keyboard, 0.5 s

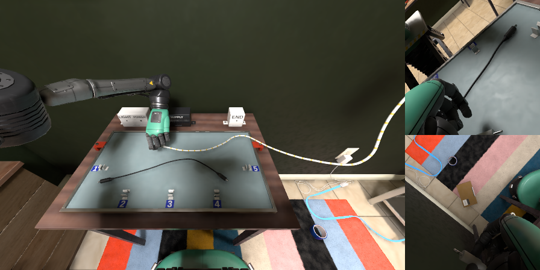R 583 68 317, -3 57 82, 3 82 -57, 0, tips 17 35 106, 19 57 107, 6 45 63, -10 43 56, -22 41 51. L -169 400 339, -1 100 -1, 6 1 100, 15, tips 18 -26 106, 17 -67 108, 7 -43 74, -10 -40 66, -21 -39 60. Base. Head 0 35. Camera 430, 0 72 69, 100 0 0

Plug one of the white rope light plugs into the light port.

R> x1 L> d5 f31 w5 e10
